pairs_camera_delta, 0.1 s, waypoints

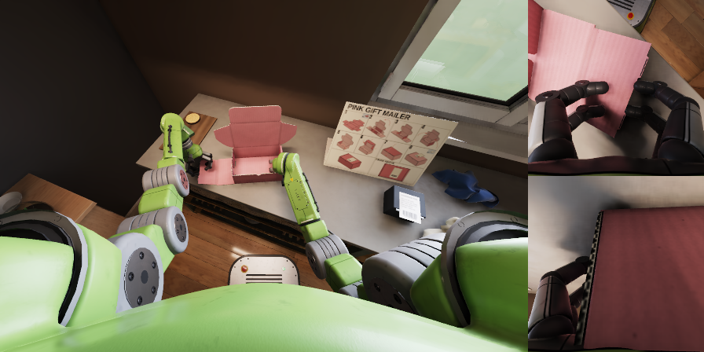R 79 -52 870, -3 -4 100, -100 6 -2, 5, tips 19 -16 129, 18 5 126, -18 5 129, -18 -16 128. L -293 -27 864, 27 68 68, -91 41 -5, 31, tips 18 30 132, 18 -17 126, -18 -22 125, -18 20 127. Base. Head 0 60. Camera 745, 0 -50 -87

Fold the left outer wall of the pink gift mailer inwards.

R: position x=+1 y=+8 z=+12 rotation rx=-0.3 ry=-0.6 rz=+0.5 grip=-4 thumb thumb_x=+0 thumb_y=+15 thumb_z=-8 index index_x=+0 index_y=-16 index_z=-11 middle middle_x=+0 middle_y=-23 middle_z=-16 ring ring_x=+0 ring_y=+20 ring_z=-12 | L: position x=+6 y=+4 z=-2 rotation rx=-1.6 ry=+6.3 rz=+7.6 grip=-1 thumb thumb_x=+0 thumb_y=-5 thumb_z=-3 index index_x=+0 index_y=-4 index_z=+4 middle middle_x=+0 middle_y=-1 middle_z=+5 ring ring_x=+0 ring_y=+0 ring_z=+2 | base forward=+0 left=+0 turn_left=+0.0 | head pan=+0.8 tilt=-0.3
